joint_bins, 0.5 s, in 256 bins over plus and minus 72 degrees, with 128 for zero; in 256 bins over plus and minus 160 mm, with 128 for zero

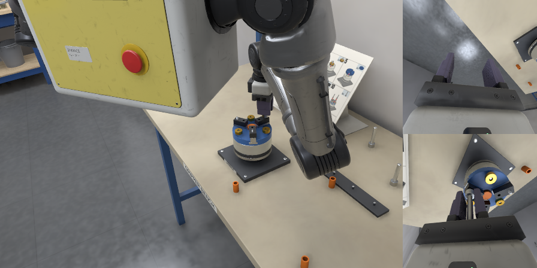R joints 13 12 -35 111 19 -114 128, 388 -98 173, -1 -1 -100, -100 -6 1, 19. L joints 44 60 -74 128 58 -84 65, 348 261 229, 0 0 -100, -1 -100 0, 60. Torso joints 597. Base. Camera -427 -365 698, 70 43 -58, 45 -88 -11

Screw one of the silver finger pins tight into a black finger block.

141 143 108 128 149 139 68 52 128 128 128 128 128 128 128 162 128 128 128 128
